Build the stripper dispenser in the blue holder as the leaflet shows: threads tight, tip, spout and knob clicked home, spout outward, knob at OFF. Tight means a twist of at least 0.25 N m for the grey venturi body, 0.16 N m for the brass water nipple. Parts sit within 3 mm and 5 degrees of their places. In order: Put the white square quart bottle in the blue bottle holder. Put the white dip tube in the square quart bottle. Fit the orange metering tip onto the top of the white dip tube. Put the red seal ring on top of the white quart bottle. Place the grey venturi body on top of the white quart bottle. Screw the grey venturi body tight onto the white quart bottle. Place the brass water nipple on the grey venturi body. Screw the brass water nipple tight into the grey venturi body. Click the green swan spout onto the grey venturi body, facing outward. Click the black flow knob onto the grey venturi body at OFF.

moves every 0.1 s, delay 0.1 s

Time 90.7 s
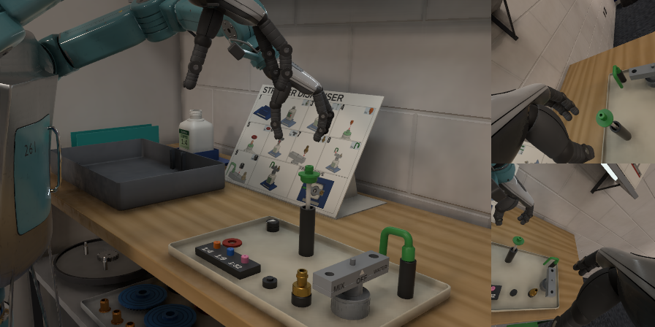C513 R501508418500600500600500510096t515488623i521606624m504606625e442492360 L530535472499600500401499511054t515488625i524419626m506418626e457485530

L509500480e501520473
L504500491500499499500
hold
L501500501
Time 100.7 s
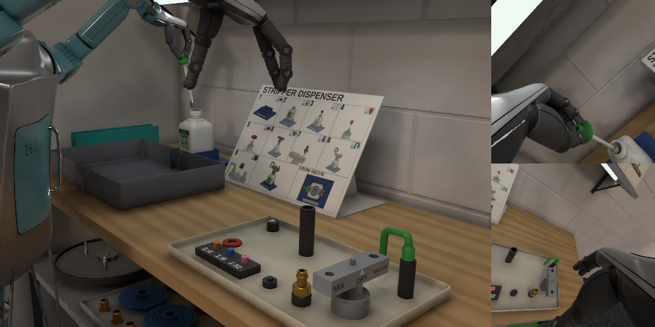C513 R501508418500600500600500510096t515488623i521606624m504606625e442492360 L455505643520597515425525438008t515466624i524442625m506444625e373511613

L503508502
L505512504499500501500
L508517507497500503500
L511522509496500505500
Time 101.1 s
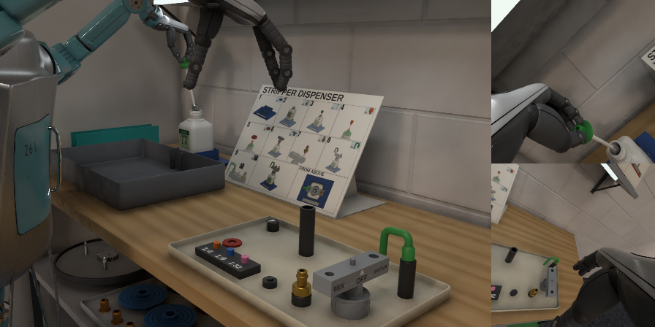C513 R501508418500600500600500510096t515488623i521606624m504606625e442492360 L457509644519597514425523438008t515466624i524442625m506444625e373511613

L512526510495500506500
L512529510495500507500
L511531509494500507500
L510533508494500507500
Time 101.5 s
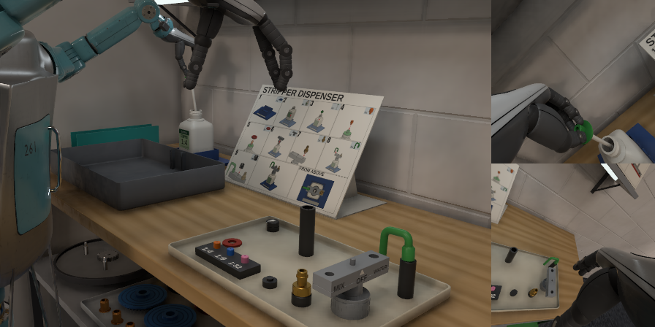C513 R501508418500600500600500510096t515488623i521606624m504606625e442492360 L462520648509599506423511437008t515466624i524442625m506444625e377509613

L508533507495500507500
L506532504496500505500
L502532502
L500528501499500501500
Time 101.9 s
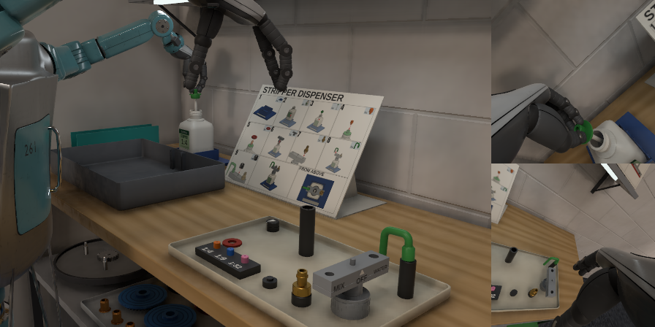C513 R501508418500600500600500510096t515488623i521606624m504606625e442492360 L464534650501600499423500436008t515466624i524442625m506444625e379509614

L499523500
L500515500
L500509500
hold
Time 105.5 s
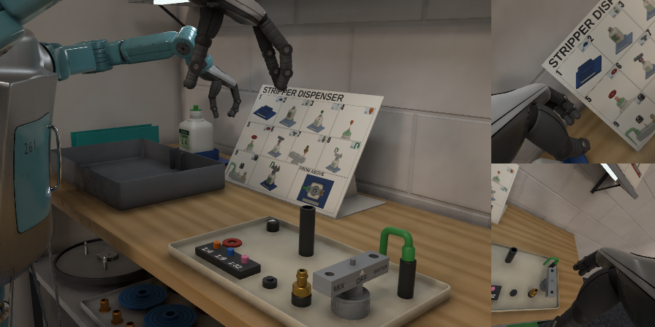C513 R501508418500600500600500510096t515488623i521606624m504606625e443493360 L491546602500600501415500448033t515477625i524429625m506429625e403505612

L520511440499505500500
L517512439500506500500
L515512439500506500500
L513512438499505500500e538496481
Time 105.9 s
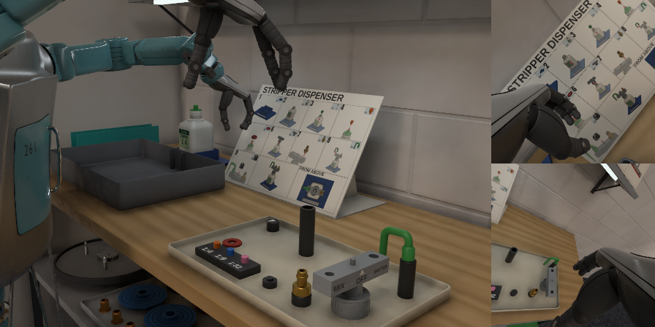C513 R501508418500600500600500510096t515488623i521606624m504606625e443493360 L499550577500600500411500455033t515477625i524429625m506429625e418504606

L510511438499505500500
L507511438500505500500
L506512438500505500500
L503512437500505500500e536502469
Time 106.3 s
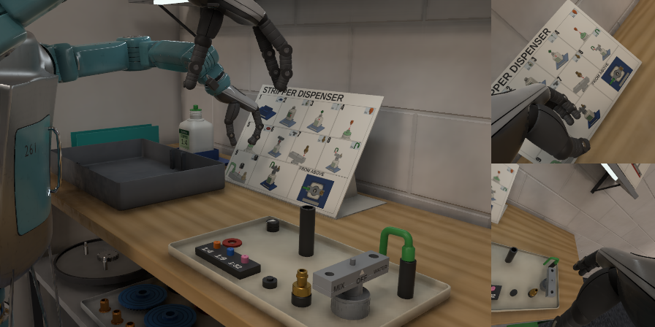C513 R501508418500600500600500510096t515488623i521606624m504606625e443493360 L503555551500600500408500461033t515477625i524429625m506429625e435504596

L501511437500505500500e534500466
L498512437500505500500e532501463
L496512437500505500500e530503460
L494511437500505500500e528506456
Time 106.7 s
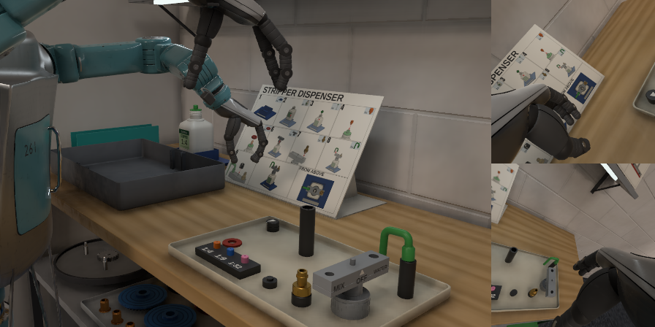C513 R501508418500600500600500510096t515488623i521606624m504606625e443493360 L504560527500600500406500467033t515477625i524429625m506429625e446504584

L492511438499505500500e524507456
L490511438499505499500e521507453
L488511438500505499500e518508451
L485511439500505500500e514509449
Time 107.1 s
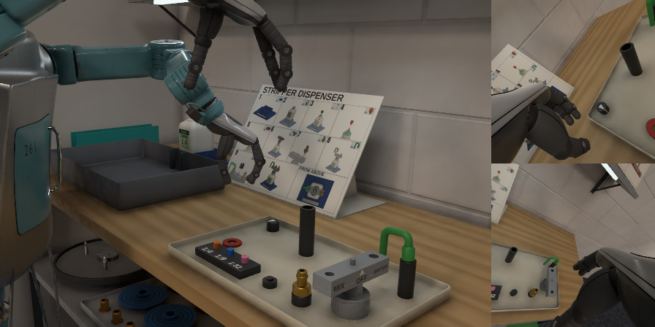C513 R501508418500600500600500510096t515488623i521606624m504606625e443493360 L500565498500600500403500475033t515477625i524429625m506429625e459507559

L484510440500505500500e510508449
L485509446499505500500e506507454
L486508455499504500500
L490506468
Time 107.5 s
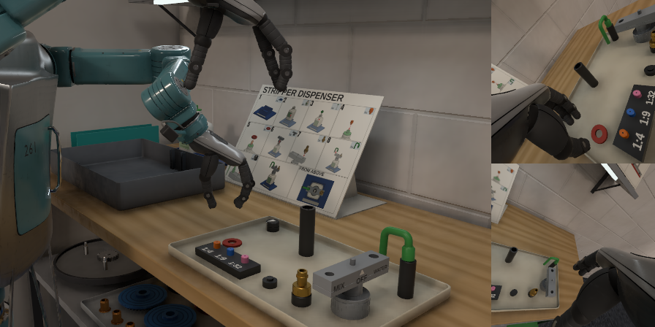C513 R501508418500600500600500510096t515488623i521606624m504606625e443493360 L494569473500600500402500481033t515478625i524429625m506429625e462511539

L493504479500502500500e499509482
L497502490e499507492
hold
hold
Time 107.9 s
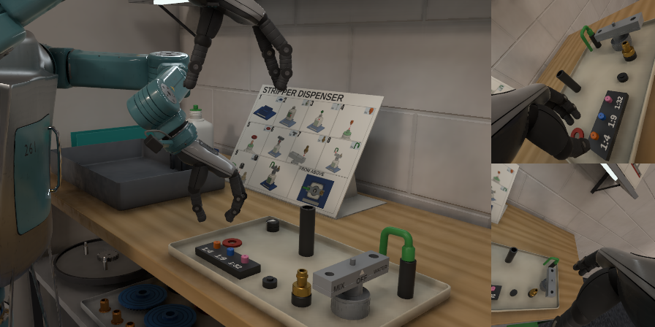C513 R501508418500600500600500510096t515488623i521606624m504606625e442493360 L491571466499600500401500484033t515478625i524429625m506429625e462513534

hold
L500505500t501498500i500501500m500501500
L500511500t501493499m500502499e499514501
L501518500500500499500t500497500m500502500e498523501
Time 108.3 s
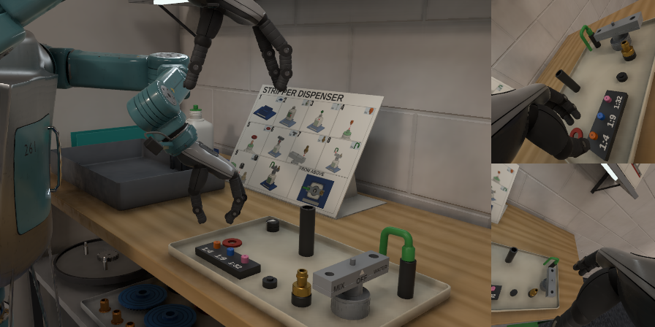C513 R501508418500600500600500510096t515488623i521606624m504606625e442493360 L491573466500600500401500484030t515475624i524430625m506430625e461516534

L501522501t500497499e497527501
L501522500t500493498i500503499m500503499e496527501
L500518500t500501500i500500501m501500500e495525501
L500512500t500497500i500501500m500502500e496519501
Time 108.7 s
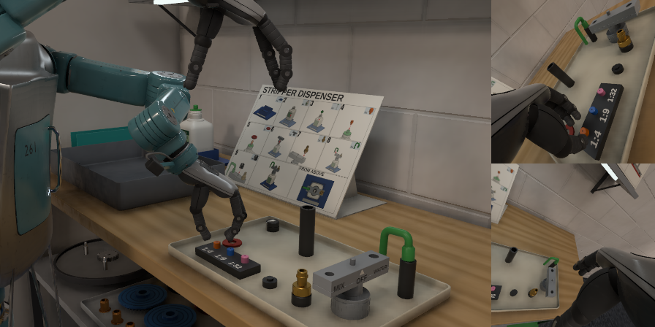C513 R501508418500600500600500510096t515488623i521606624m504606625e443493360 L492581466500600500401500484023t515470623i524431625m506432624e460527535

L500507500t501492498i500504499m500504499e497512501
Lt500503501i500502500m500501501e498506501
Lm500499501
hold
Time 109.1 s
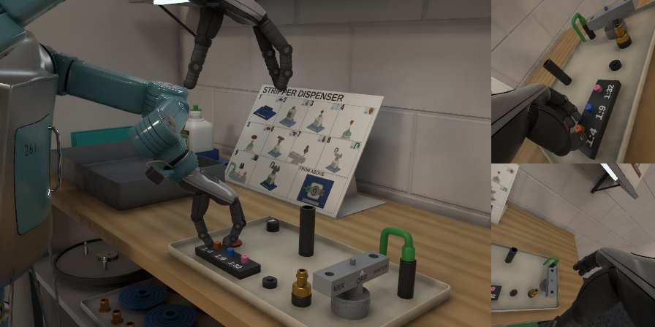C513 R501508418500600500600500510096t515488623i521606624m504606625e442493360 L492583466500600500401500484022t515471624i524433625m506433625e459530535

hold
Lt500498500i500503500m500503500
L500501500t500496500i500505500m500505500
Lt500496500i500505500m500506500
Lt500496500i500505500m500506500
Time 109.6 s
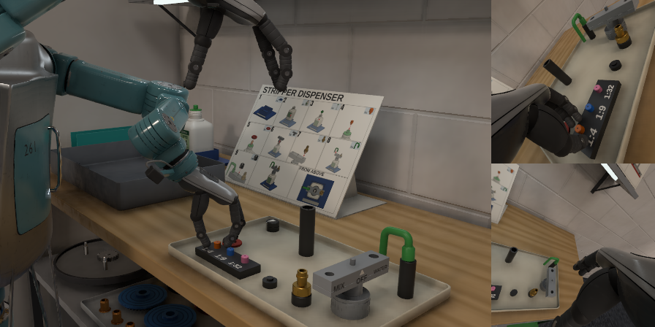C513 R501508418500600500600500510096t515488623i521606624m504606625e442493360 L492583466500600500401500484019t515470624i524436625m506436626e459530535

Lt500496500i500505500m500506500
Lt500495500i500505500m500506500
Lt500495500i500506500m500506500
Lt500494500i500506500m500506500
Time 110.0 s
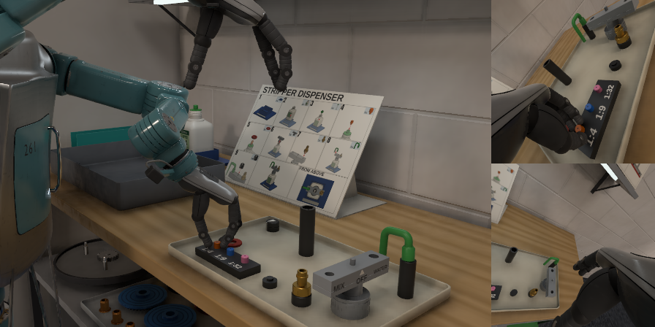C513 R501508418500600500600500510096t515488623i521606624m504606625e442493360 L492583466500600500401500484009t515467625i524442626m506444626e459530535

Lt500499500m500501500
Lt500493498i499503499m500503498
Lt501486495i498505497m499505496
Lt502482493i498506496m499508495
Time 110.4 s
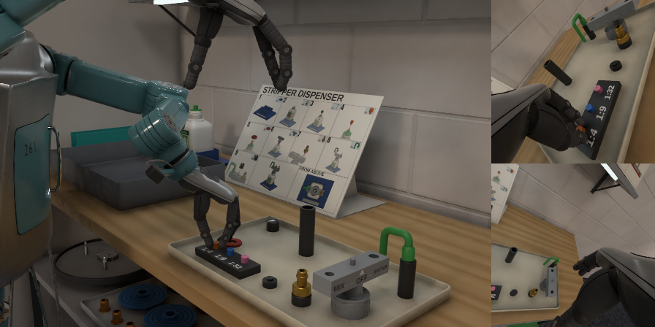C513 R501508418500600500600500510096t515488623i521606624m504606625e442493360 L492583466500600500401500484006t515466625i524445626m507446626e459530535

Li498507497m499507496
Li498509497m500508497
Lt501485495
hold
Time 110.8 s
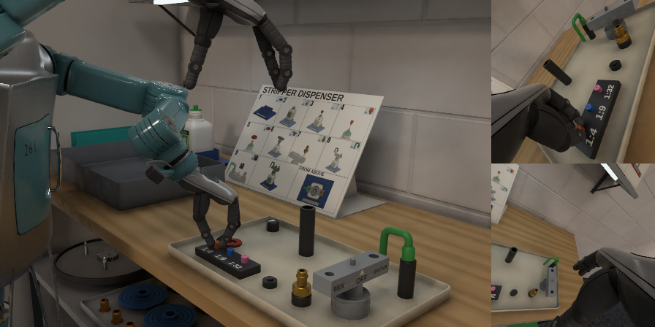C513 R501508418500600500600500510096t515488623i521606624m504606625e442493360 L492583466500600500401500484003t516464624i524444625m506446625e459530535

hold
L500499500
L500496500
L500490500
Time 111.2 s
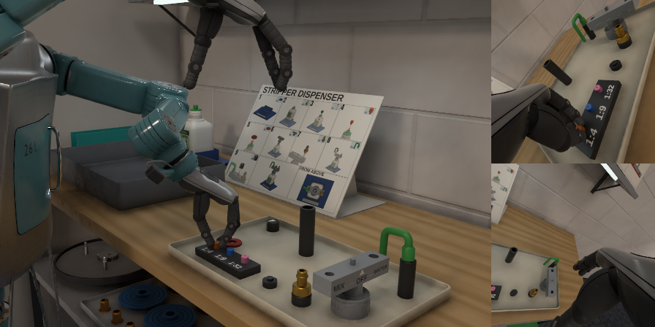C513 R501508418500600500600500510096t515488623i521606624m504606625e442493360 L492583466500600500401500484003t516464624i524445626m507447626e459529535

L500485500
L500485500
L500489500
L500494500
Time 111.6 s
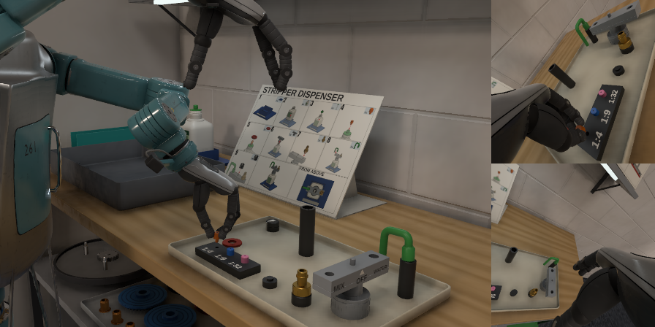C513 R501508418500600500600500510096t515488623i521606624m504606625e442493360 L492578466500600500401500484003t516464624i524445626m507447626e460527535

L500498500
hold
hold
L501499507499498500500
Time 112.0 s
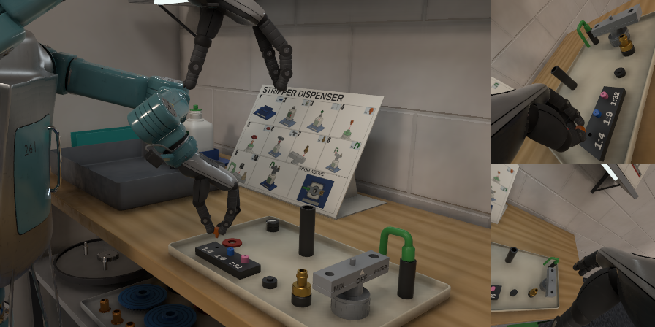C513 R501508418500600500600500510096t515488623i521606624m504606625e442493360 L492576466500600500401500484003t516464624i524445626m507447626e460527535

L502497516499496500500
L503493530500493500500e501496523
L503491541501490500500e500494531
L504488553500487500500e498494540
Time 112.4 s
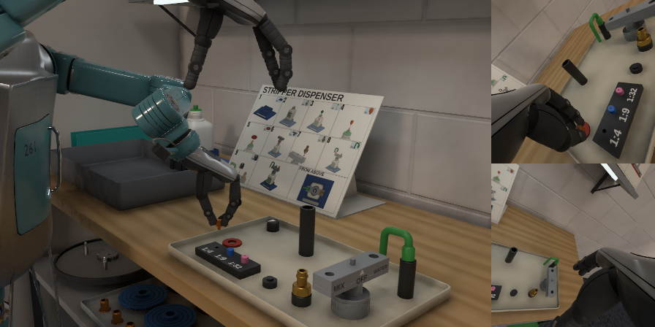C513 R501508418500600500600500510096t515488623i521606624m504606625e442493360 L493574477501600500403501474003t516464624i524445626m507447626e460526544

L504487560500486500500e494494545
L504486563500485500500e492484547
L502486564501485501500e490477547
L501486564501485501500e487473546
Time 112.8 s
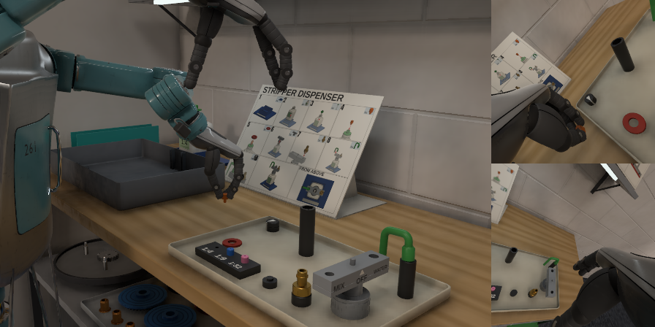C513 R501508418500600500600500510096t515488623i521606624m504606625e442493360 L494568503501600499411501454003t516464624i524445626m507447626e456520564

L500486564501484501500e483478543
L499485564501484500500e479477541
L497485563500485500500e475479540
L496485563500485501500e471485540
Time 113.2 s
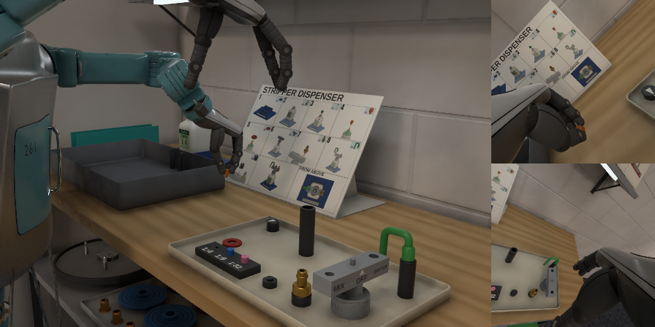C513 R501508418500600500600500510096t515488623i521606624m504606625e442493360 L494563527501600500422501438003t516464624i524445626m507447626e450513578

L495486563500484501500e469491537
L494486563501484500500e468493533
L493485563501485500500e466495531
L491485563501485500500e465495528
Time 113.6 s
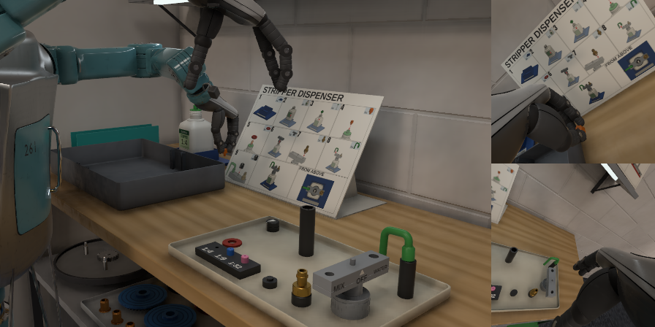C513 R501508418500600500600500510096t515488623i521606624m504606625e442493360 L491557554501600500438500422003t516464624i524445626m507447626e437508594

L490486563500484500500e465495524
L489486562500484500500
L488485562501485501500
L487486562501485501500
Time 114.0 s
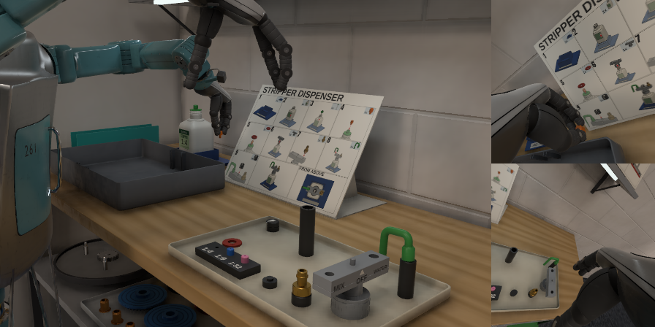C513 R501508418500600500600500510096t515488623i521606624m504606625e443493360 L486550584501600500460500409003t516464624i524445626m507447626e418506607

L486486562501485500500
L484486561501485500500
L483485561500484500500
L482486561500484500500e478497506
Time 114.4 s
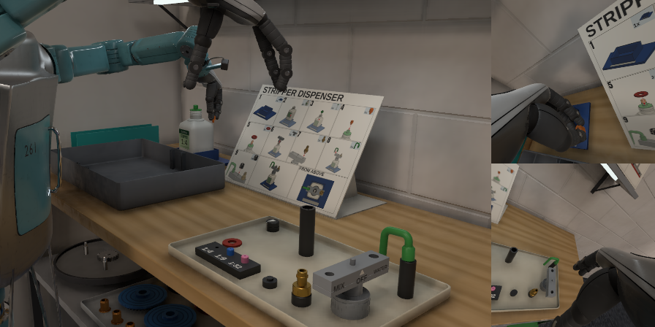C513 R501508418500600500600500510096t515488623i521606624m504606625e443493360 L479543610500600500481500402003t516464624i524445626m507447626e406506611

L481486560501485500500e480496505
L479485560501485500500
L479486559501485500500
L480488553501487500500
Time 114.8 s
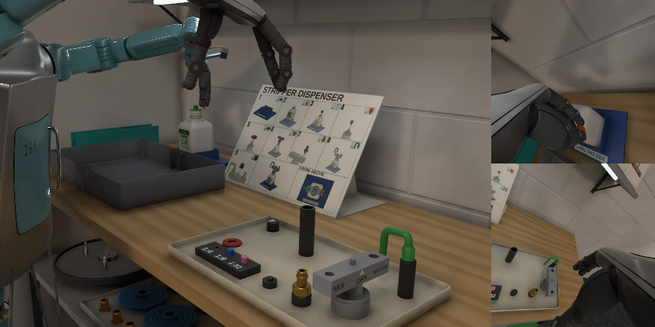C513 R501508418500600500600500510096t515488623i521606624m504606625e442493360 L471538632500600500501500400003t516464624i524445626m507447626e401505612

L482490544501489500500
L487492532501492500500
L492494521501495500500
L497497510501497500500
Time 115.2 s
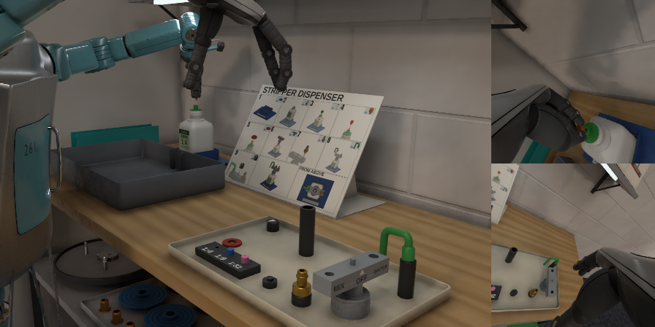C513 R501508418500600500600500510096t515488623i521606624m504606625e442493360 L464534650500600500516500401003t516464624i524445626m507447626e398505613

hold
hold
hold
hold
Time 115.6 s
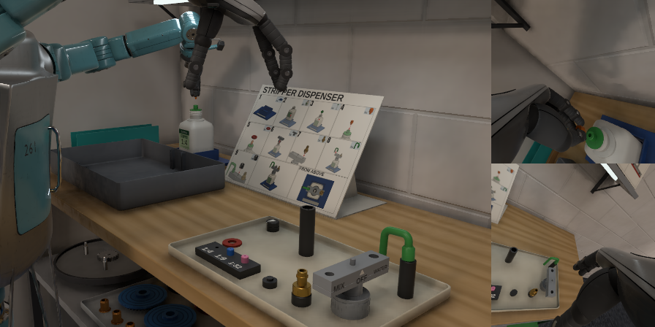C513 R501508418500600500600500510096t515488623i521606624m504606625e442493360 L464534650500600501517500401003t516464624i524445626m507447626e399505613

L500502500
L500504500
L499506500
L499507500
L500507500
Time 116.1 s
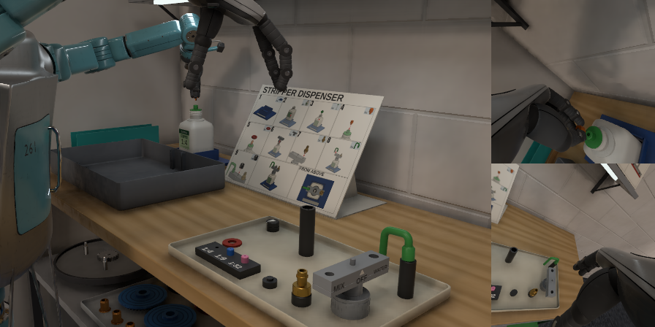C513 R501508418500600500600500510096t515488623i521606624m504606625e442493360 L464535650500600501517501401003t516464624i524445626m507447626e398505613

L500508500
L500508500
L500507500
L500506500
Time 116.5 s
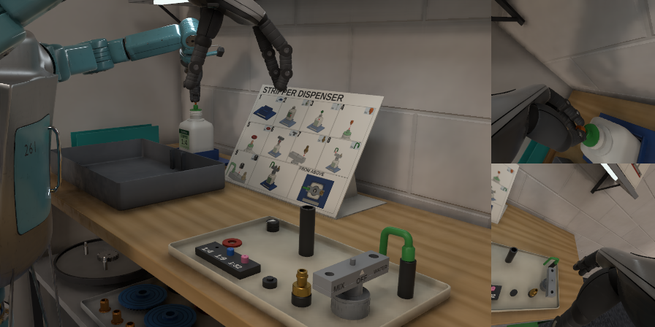C513 R501508418500600500600500510096t515488623i521606624m504606625e442493360 L464539650500600501517501401003t516464624i524445626m507447626e397506613

L500507500499500500500
L500509500t500485495m499508496
L500509500
L500508500
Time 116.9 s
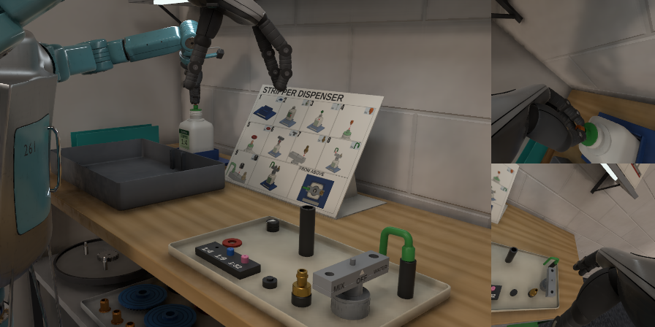C513 R501508418500600500600500510096t515488623i521606624m504606625e442493360 L464540650501600500517500401003t515464624i524445626m506447625e397506613

L500507500
hold
hold
Lt500492498i499504499m500503499
Lt500499500i500499500m500500501
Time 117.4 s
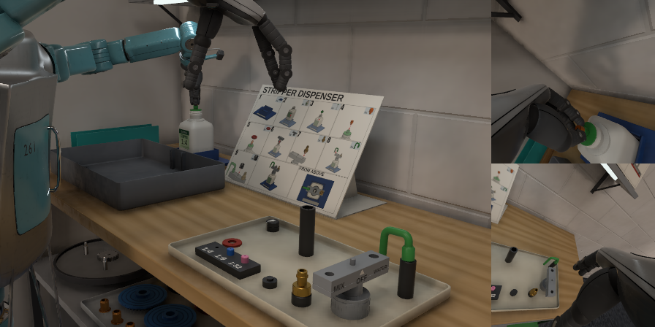C513 R501508418500600500600500510096t515488623i521606624m504606625e442493360 L464541650501600500517500401003t515464624i524445625m506447625e397507613

Lt500501500m500499500
Lt500501500i500498500m500498500
Lt500501500i500498500m500497501
Lt500502499i500497500m500496501
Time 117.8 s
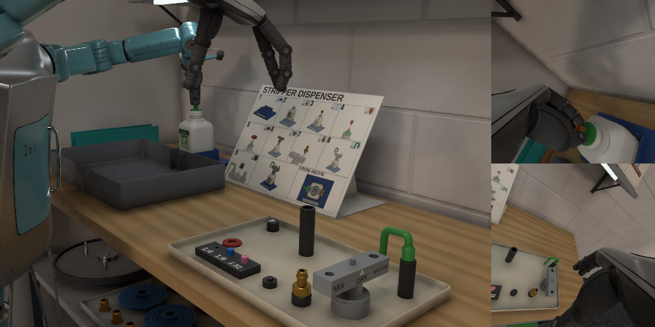C513 R501508418500600500600500510096t515488623i521606624m504606625e442493360 L464541651501600500517500401007t515467625i524443626m506447623e397507613

Lt500508499i500491500m500485502
Lt500509500i500491500m500481503
Lt500505500i500493500m500483503
Lt500501500m500496500
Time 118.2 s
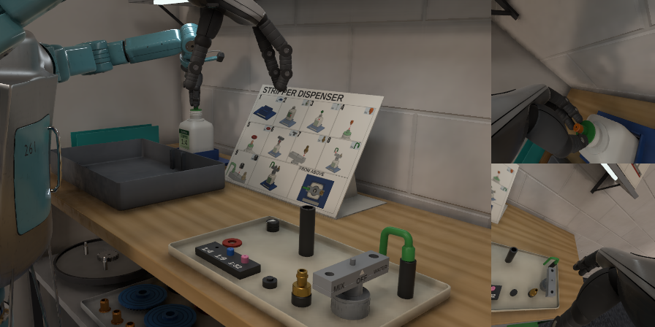C513 R501508418500600500600500510096t515488623i521606624m504606625e442493360 L464542650500600500517500401023t515473624i524436626m506435625e397507613

Lt500499500m500503500
hold
Lm500502500
hold
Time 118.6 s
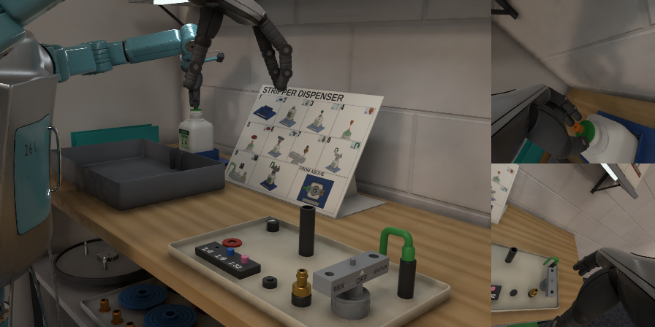C513 R501508418500600500600500510096t515488623i521606624m504606625e442493360 L464542650500600500517500401027t515474624i524433626m506433626e397507613

hold
L500498500t500505500i500494500m500494500
L500494499t500511500i500489500m500489500
L501489497500501500500t500515500i500485500m500486500
L502486493500502500500t500511500m500490500
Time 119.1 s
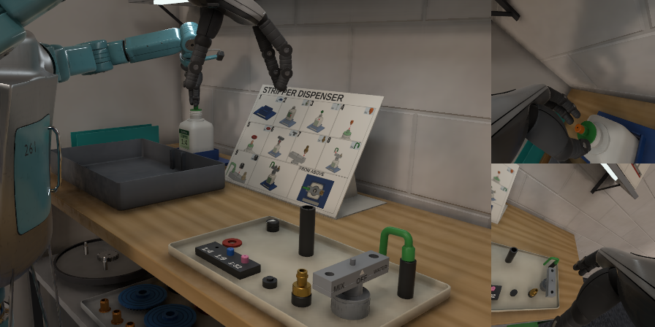C513 R501508418500600500600500510096t515488623i521606624m504606625e442493360 L464540650500600500516500401047t515484624i524422626m506422626e397506613

L503485484500505500500
L505486473500509500500
L507491459500513500500
L510498449500515500500
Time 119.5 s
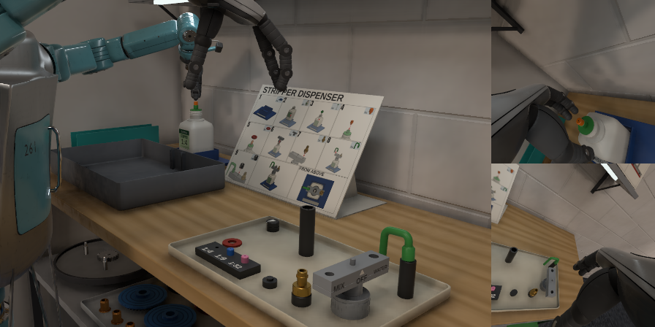C513 R501508418500600500600500510096t515488623i521606624m504606625e442493360 L466535642501600500507500400058t515490624i524417626m506417626e397506613

L511506443500517500500
L511512440499518501500e504498500
L511515439499519501500e507496500
L512515439499519500500
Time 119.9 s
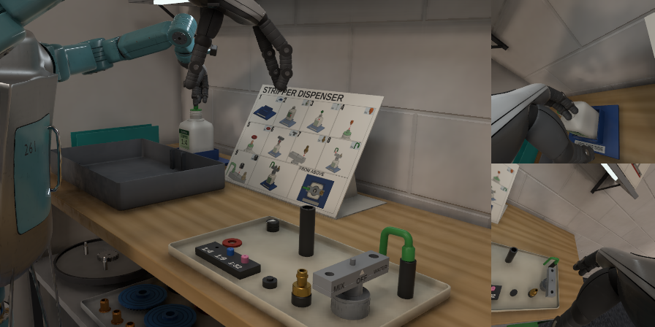C513 R501508418500600500600500510096t515488623i521606624m504606625e442492360 L470537618500600501482501402058t515490624i524417626m506417626e397506613

L512516440499518500500
L512517440499518500500
L511517439499519500500
L511516439499519500500
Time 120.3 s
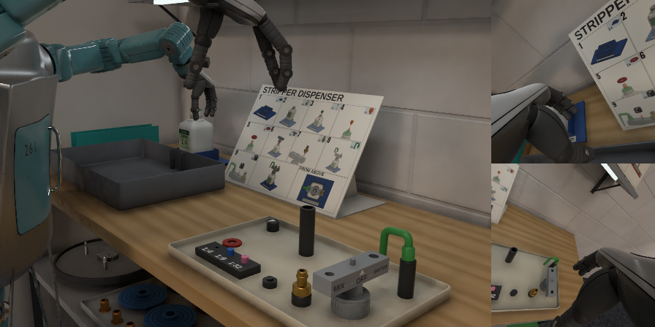C513 R501508418500600500600500510096t515488623i521606624m504606625e443493360 L476545589501600501453501412058t515490624i524417626m506417626e406505611

L512516440499518501500
L512516440499518500500e536499485
L511516440499518500500e537499482
L511515440500519500500e538501479
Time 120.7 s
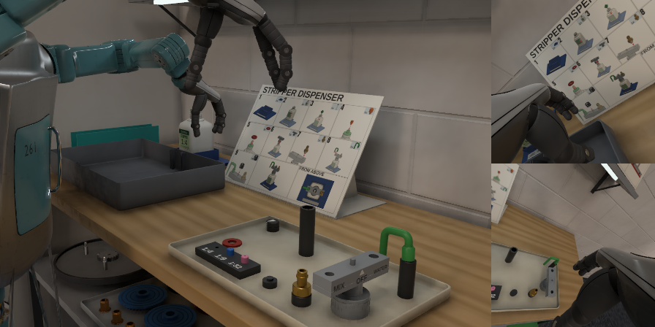C513 R501508418500600500600500510096t515488623i521606624m504606625e443493360 L480551566500600500434500425058t515490624i524417626m506417626e418506607

L511516440499519500500e537503477
L511516440499518500500
L512516440499518500500
L512516440500519500500
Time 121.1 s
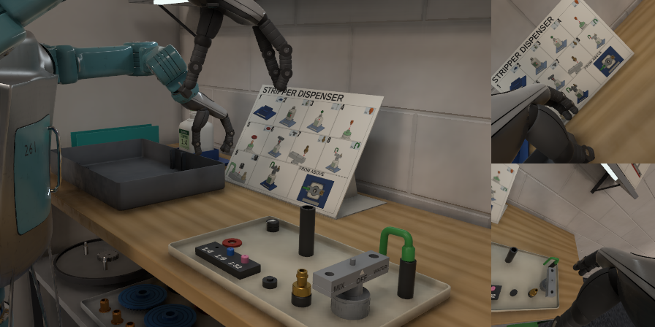C513 R501508418500600500600500510096t515488623i521606624m504606625e443493360 L486558538500600500414500448058t515490624i524417626m506417626e438508593

L511516440500519500500e532506465
L511515440499518500500e529505463
L512515440499518499500e526507462
L511516441499519499500e522509462
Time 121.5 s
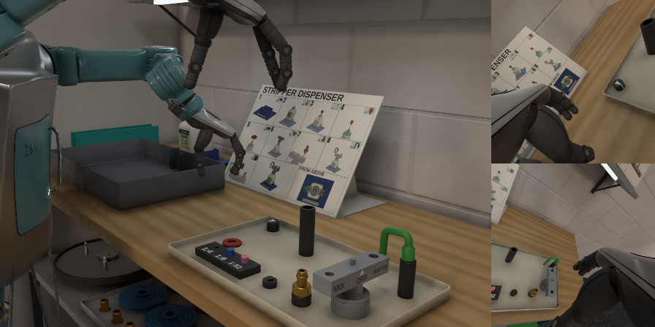C513 R501508418500600500600500510096t515488623i521606624m504606625e443493360 L491565512500600500404500473058t515490624i524417626m506417626e451510577

L511516441500519500500e520510459
L511515442500518500500e517509459
L511513447499516499500e512509464
L509511456499514499500e508508469
